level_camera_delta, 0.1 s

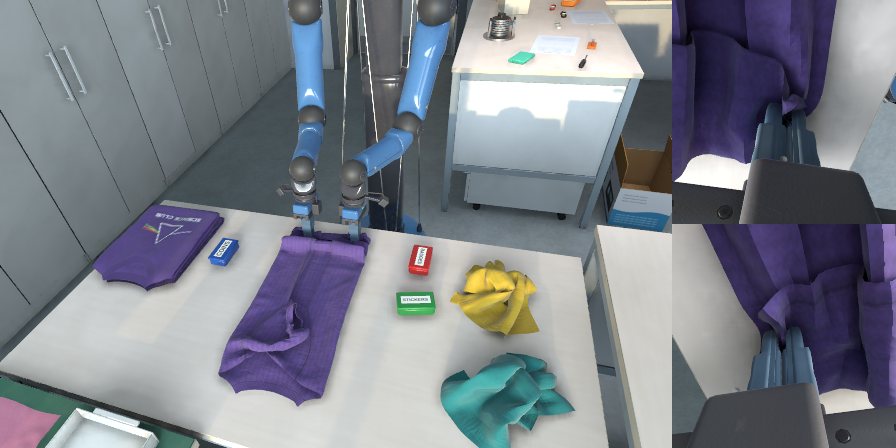R -160 894 1076, -3 99 -10, -31 -10 -94, 5. L -12 894 1040, -2 100 -8, 32 8 95, 5. Base. Camera 1713, -5 63 78, 100 8 0

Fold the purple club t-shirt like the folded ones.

R503492508498501501502 L503491508499500501502 B500500500
